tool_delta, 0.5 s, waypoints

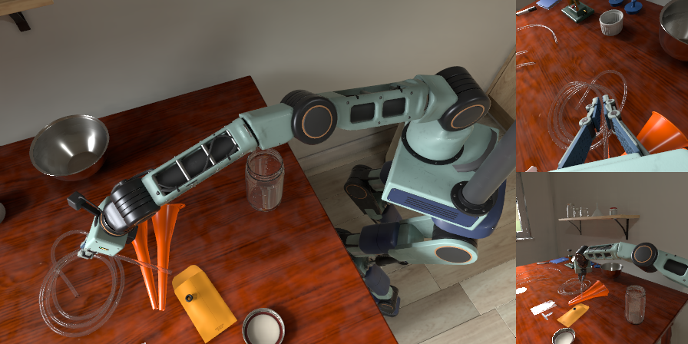R -392 850 369, -60 80 4, 7 1 100, 8. Camera 928, -1 83 56, 100 1 0

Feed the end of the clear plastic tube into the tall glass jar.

R564496405490520498492
